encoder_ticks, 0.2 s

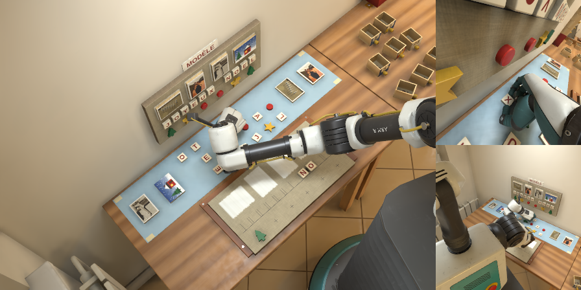R joints 16 31 66 -11 -94 132, 370 -612 -3, 19 -25 -95, -74 -67 3, 13, tips 18 26 106, 18 66 108, 6 44 71, -10 40 63, -21 39 57. Torso joints 370. Base. Camera 547 135 1298, -10 -47 -88, -93 35 -8
2233,2404,2794,1921,974,3547,13,18,26,106,18,66,108,6,44,71,-10,40,63,-21,39,57,370,0,0,2048

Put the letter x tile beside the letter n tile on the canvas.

2234,2404,2795,1922,973,3546,9,17,28,105,19,62,107,6,44,69,-10,40,60,-21,39,55,370,0,0,2048
